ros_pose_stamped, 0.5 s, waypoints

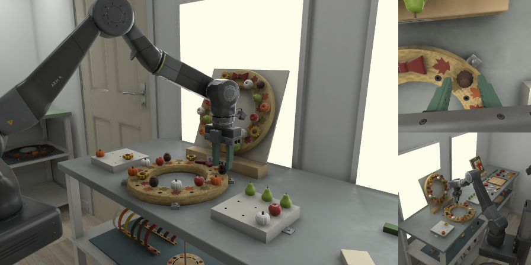R 550 -399 65, 0 0 -100, -24 -97 0, 41. Base. Camera -280 -783 384, 85 48 -23, 49 -87 0
pose: {position: {x: 0.5500, y: -0.3988, z: 0.0646}, orientation: {x: 0.993, y: -0.122, z: -0.001, w: 0.002}}
gripper: {position: 0.0405}
base: {forward: 0.0000, left: 0.0000, turn_left: 0.000}

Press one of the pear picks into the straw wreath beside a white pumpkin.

pose: {position: {x: 0.5132, y: -0.4676, z: 0.0893}, orientation: {x: 0.997, y: -0.072, z: -0.002, w: 0.001}}
